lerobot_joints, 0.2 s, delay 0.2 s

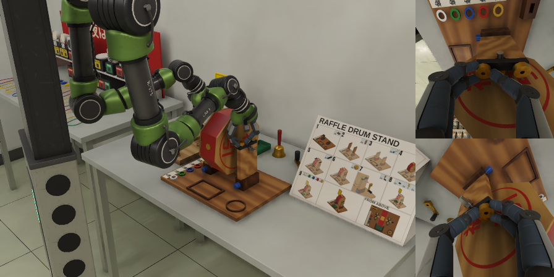R joints -29 4 103 -21 -70 -126, 513 9 207, 7 24 -97, -95 31 1, 13, tips 0 -15 144, 12 16 145, -12 15 146. L joints 0 -11 118 6 -65 -167, 464 174 207, 3 -25 -97, 99 13 0, 14, tips 0 15 144, 12 -18 146, -12 -14 146. Torso joints 795. Base. Camera -217 -1250 905, 39 82 -43, 90 -44 -3
{"right_j1.pos": -29.5, "right_j2.pos": 3.5, "right_j3.pos": 102.6, "right_j4.pos": -21.0, "right_j5.pos": -70.0, "right_j6.pos": -126.4, "right_grip.pos": 11, "right_thumb_x.pos": 0.0, "right_thumb_y.pos": -15.4, "right_thumb_z.pos": 143.6, "right_index_x.pos": 11.5, "right_index_y.pos": 15.6, "right_index_z.pos": 145.2, "right_middle_x.pos": -11.5, "right_middle_y.pos": 14.6, "right_middle_z.pos": 145.5, "left_j1.pos": -0.2, "left_j2.pos": -11.0, "left_j3.pos": 117.6, "left_j4.pos": 6.4, "left_j5.pos": -65.0, "left_j6.pos": -167.3, "left_grip.pos": 11, "left_thumb_x.pos": 0.0, "left_thumb_y.pos": 14.9, "left_thumb_z.pos": 143.8, "left_index_x.pos": 11.5, "left_index_y.pos": -17.7, "left_index_z.pos": 146.1, "left_middle_x.pos": -11.5, "left_middle_y.pos": -13.9, "left_middle_z.pos": 145.7, "t1.pos": 795.3, "forward.pos": 0.0, "left.pos": 0.0, "turn_left.pos": 0.0}

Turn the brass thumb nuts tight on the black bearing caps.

{"right_j1.pos": -29.3, "right_j2.pos": 3.3, "right_j3.pos": 103.0, "right_j4.pos": -20.5, "right_j5.pos": -69.1, "right_j6.pos": -127.8, "right_grip.pos": 15, "right_thumb_x.pos": 0.0, "right_thumb_y.pos": -19.0, "right_thumb_z.pos": 144.3, "right_index_x.pos": 11.5, "right_index_y.pos": 19.0, "right_index_z.pos": 145.5, "right_middle_x.pos": -11.5, "right_middle_y.pos": 18.0, "right_middle_z.pos": 145.9, "left_j1.pos": -0.3, "left_j2.pos": -11.2, "left_j3.pos": 118.1, "left_j4.pos": 5.5, "left_j5.pos": -65.2, "left_j6.pos": -166.0, "left_grip.pos": 15, "left_thumb_x.pos": 0.0, "left_thumb_y.pos": 18.1, "left_thumb_z.pos": 144.1, "left_index_x.pos": 11.5, "left_index_y.pos": -20.4, "left_index_z.pos": 146.4, "left_middle_x.pos": -11.5, "left_middle_y.pos": -16.9, "left_middle_z.pos": 146.3, "t1.pos": 795.4, "forward.pos": 0.0, "left.pos": 0.0, "turn_left.pos": 0.0}
